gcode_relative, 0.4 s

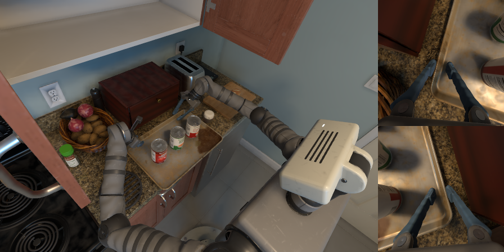R 696 -188 939, 22 48 -85, 97 -4 22, 28. L 673 97 939, 29 -44 -85, -95 -20 -22, 28. Camera 112 377 1768, 43 -51 -75, -66 -74 12

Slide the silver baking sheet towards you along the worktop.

T1 G91 G1 X-49.7 Y-4.3 Z-0.1 A0.0 B0.0 C0.0 S28.1
T2 G91 G1 X-50.0 Y-4.2 Z-0.1 A0.0 B0.0 C0.0 S27.5
